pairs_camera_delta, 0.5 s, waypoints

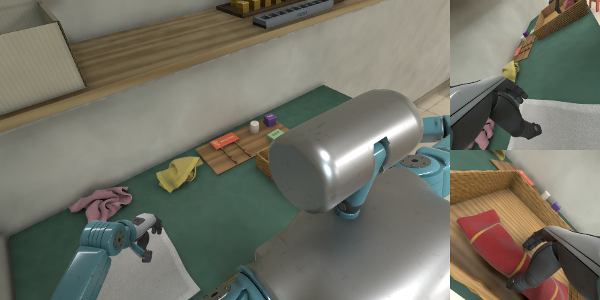R 396 72 1038, 14 81 57, -57 -41 71, 73, tips 15 3 125, 21 90 125, 4 94 126. L -206 260 775, 5 74 67, -20 66 -72, 60, tips 15 -9 125, 21 -84 125, 4 -84 125. Base. Camera 794, -6 -75 -66

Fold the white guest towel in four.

R: position x=-40 y=-74 z=-46 rotation rx=+3.3 ry=-6.9 rz=-2.1 grip=-1 thumb thumb_x=+0 thumb_y=+0 thumb_z=+0 index index_x=+0 index_y=+1 index_z=+0 middle middle_x=+0 middle_y=-2 middle_z=+0 | L: position x=+0 y=+0 z=+0 grip=+1 thumb thumb_x=+0 thumb_y=+0 thumb_z=+0 index index_x=+0 index_y=+0 index_z=+0 middle middle_x=+0 middle_y=+0 middle_z=+0 | base forward=+0 left=+0 turn_left=+0.0
